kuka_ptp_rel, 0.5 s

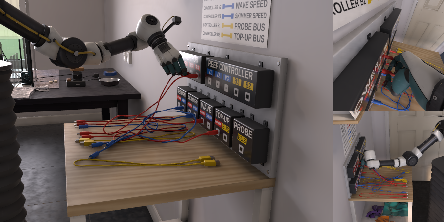R joints 51 2 52 -44 -96 122, 617 -389 185, 41 -24 -88, -51 -86 0, 1, tips 17 35 105, 19 56 110, 6 45 63, -10 43 55, -22 41 51. Torso joints 402. Base. Camera -252 -1156 373, 69 68 -26, 70 -71 1

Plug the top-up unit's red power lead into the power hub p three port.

PTP_REL {A1 0.72, A2 0.16, A3 -1.22, A4 0.15, A5 0.41, A6 0.23}
GRIP(0.0)
